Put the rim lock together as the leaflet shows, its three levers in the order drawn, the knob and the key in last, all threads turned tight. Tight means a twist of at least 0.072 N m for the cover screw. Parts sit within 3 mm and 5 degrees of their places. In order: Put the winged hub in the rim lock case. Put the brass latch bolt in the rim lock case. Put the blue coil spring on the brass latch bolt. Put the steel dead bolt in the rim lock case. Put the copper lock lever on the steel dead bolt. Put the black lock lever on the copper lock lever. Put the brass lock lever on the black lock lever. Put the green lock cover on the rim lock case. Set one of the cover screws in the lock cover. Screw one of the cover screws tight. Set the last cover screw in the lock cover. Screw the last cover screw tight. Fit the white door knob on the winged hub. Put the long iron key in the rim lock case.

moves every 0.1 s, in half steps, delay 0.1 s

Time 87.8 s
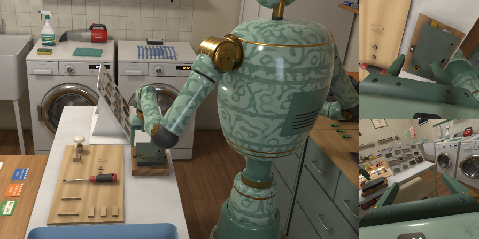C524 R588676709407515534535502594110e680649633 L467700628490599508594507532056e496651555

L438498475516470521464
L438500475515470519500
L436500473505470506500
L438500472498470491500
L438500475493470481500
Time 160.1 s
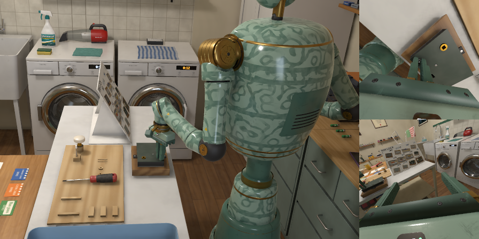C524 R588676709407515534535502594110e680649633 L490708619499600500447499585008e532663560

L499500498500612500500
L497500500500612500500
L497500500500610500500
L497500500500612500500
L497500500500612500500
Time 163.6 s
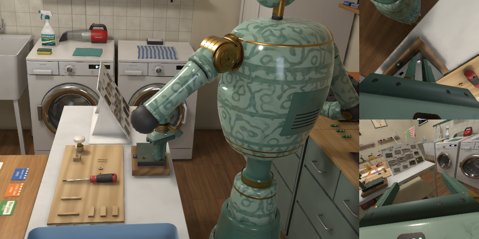C524 R588676709407515534535502594110e679649633 L490708619499600500439499421016e480635549

L500500500501388502500
L500500500500390500500
L500500500500388500500e524520494
L500500500500388500500
L500498500501388502500
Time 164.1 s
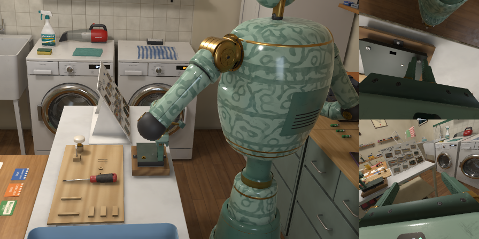C524 R588676710407515534535502594110e679649633 L490708619499600500536501407016e486640547

L500498500501390502500e529522495
L502500499500390500500
L500500500500388500500
L500500500498388501500e538526501
L500500500498388501500
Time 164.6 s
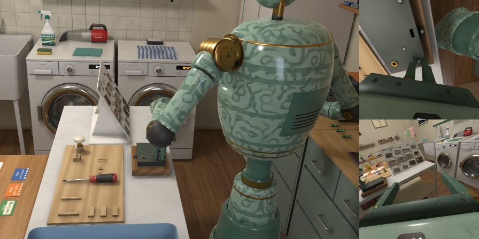C524 R588676709407515534535502594110e680649633 L490708619499600500598501482016e494646546

L502500499500390500500e547530502
L500500500501390502500
L501500502501390502500
L501500502500390500500
L502500499500390500500e561530516
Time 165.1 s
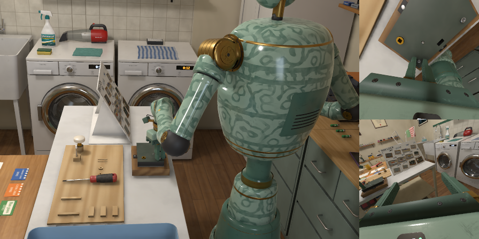C524 R588676709407515534535502594110e680649633 L490708619499600501568500573016e507653548

L500500500500388500500
L503500500498388501500
L501500502498388501500
L501500502501390502500
L500500500501390502500
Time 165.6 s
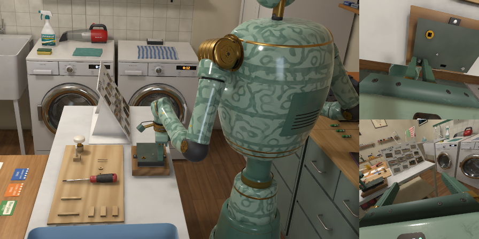C524 R588676710407515534535502594110e680649633 L490708619499600501472499596016e524661554

L500498500498390501500
L501498502498396501496
L501500502498434501500
L500502500501476502500
hold
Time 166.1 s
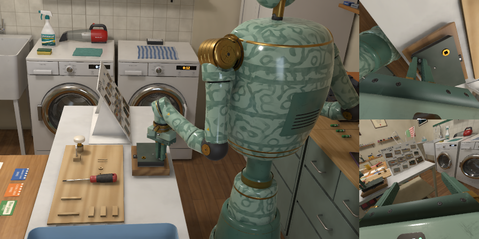C524 R588676710407515534535502594110e680649633 L490709619499600500417499555012e538664564

L500500500500500500500
hold
L500498500500500500488
hold
hold
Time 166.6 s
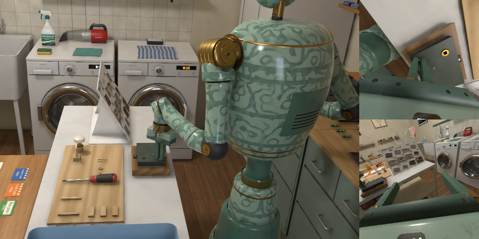C524 R588676710407515534535502594110e680649633 L490709619499600501417499555008e538664564

hold
L502500499500508500500
L500500497498546501500
L499500498498586501500e441488452
L499500498500608500500
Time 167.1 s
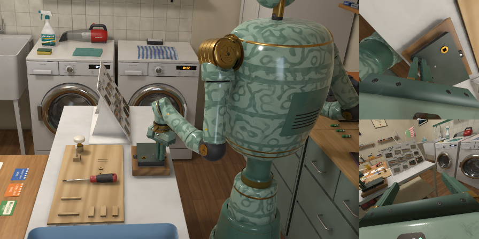C524 R588676710407515534535502594110e680649633 L490709619498600500438499578008e533663559

L499500498499612498500
L499500498499612498500
L497500500500614500500
L497500500500612500500
L497500500500612500500
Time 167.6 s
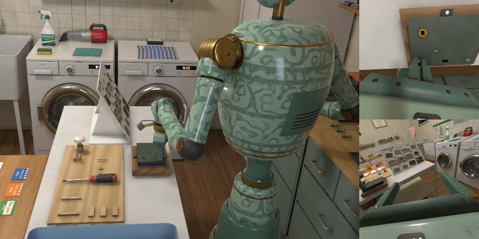C524 R588676709407515534535502594110e679649633 L490709619499600501543500590008e513656549

L497500500498612501500
L498500501498612501500
L498498501500612500500
L498498501499612498500e452474497
L498498501499612498500
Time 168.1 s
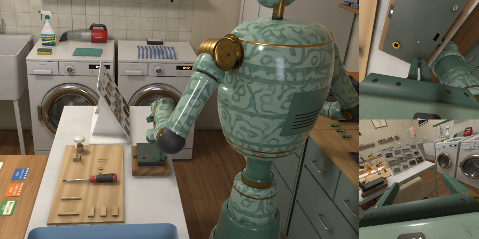C524 R588676709407515534535502594110e679649633 L490709618499600500598501520008e498648546

L500498503500612500500
L500498503500610500500e464476502
L500498503500610500500
L500498503499612498500
L501498502499612498500e471480505
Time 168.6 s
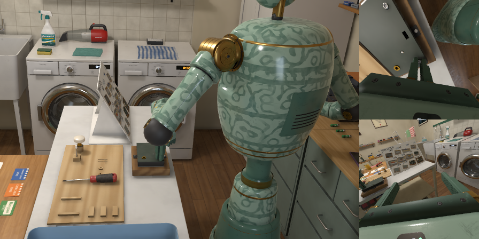C524 R588676709407515534535502594110e679649633 L490709618498600500568501427008e488642547

L501498502500612497500
L501498502502610499500
L503498500500612500500
L503498500500612500500e482484506
L502498499499612498500
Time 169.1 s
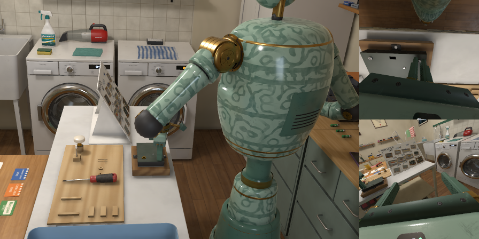C524 R588676710407515534535502594110e680649633 L490709619498600501473500404008e482637549

L502498499499610498500
L502498499497610500500
L500498497497602500500
L500498497499564498500e494494499
L500498497500524500500
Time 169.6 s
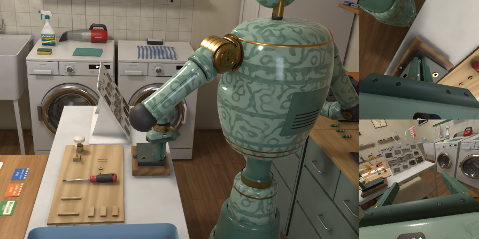C524 R588676710407515534535502594110e679649633 L490709619499600501409499459008e478634550

hold
hold
L500498497500498500510
L500498497500498500508
hold
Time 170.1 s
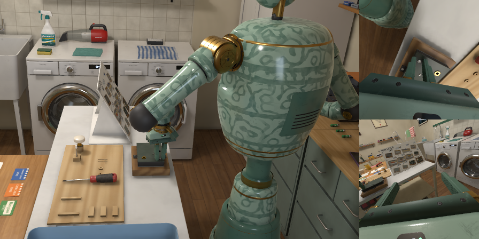C524 R588676709407515534535502594110e680649633 L490709619499600501408499460017e478634550

hold
L499500498498492501500
L500500500500456500500
L500498500500414500500
L502498499500392500500
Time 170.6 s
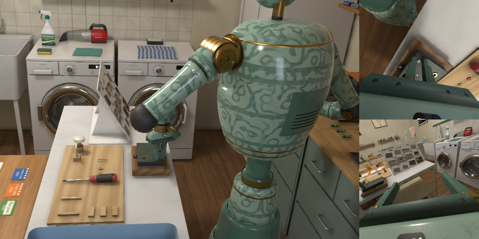C524 R588676709407515534535502594110e680649633 L490709619499600501425499433016e479634550

L502498499500390500500
L502500499500388500500e524520492
L500500500501388502500
L502500499501390502500
L500500500500390500500
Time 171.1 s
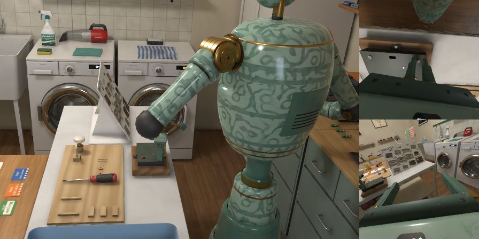C524 R588676709407515534535502594110e679649633 L490708618499600501517501401016e484639548

L501500502500388500500e528524496
L500500500500388500500
L502500499501388502500
L500500500501388502500e536524498
L500500500500390500500
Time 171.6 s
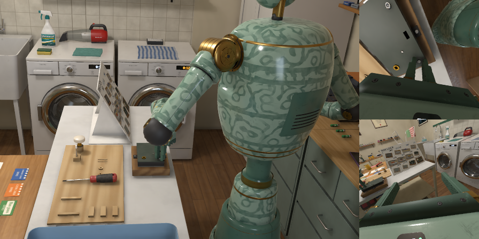C524 R588676709407515534535502594110e680649633 L490708619499600501593502464016e492644546

L500500500500390500500
L501500502500390500500e542528503
L501500502500390500500
L502500499500388500500
L502498499498388501500e555530508
